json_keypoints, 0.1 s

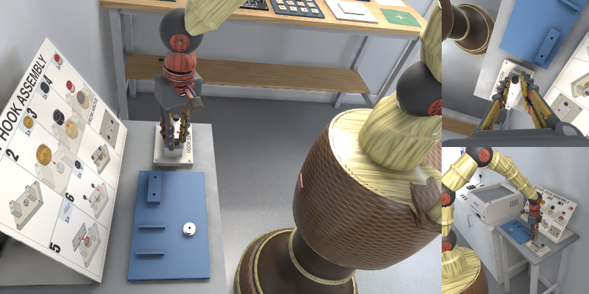R 567 55 77, 0 0 -100, 80 60 0, 25. Camera 478 633 658, -3 -70 -71, -99 -9 13
{"arm": {"points": [566.5, 56.0, 197.3, 548.8, 42.1, 77.3, 584.8, 68.8, 77.3]}}

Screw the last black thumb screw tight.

{"arm": {"points": [565.7, 55.5, 197.1, 556.7, 34.7, 77.1, 575.4, 75.5, 77.0]}}
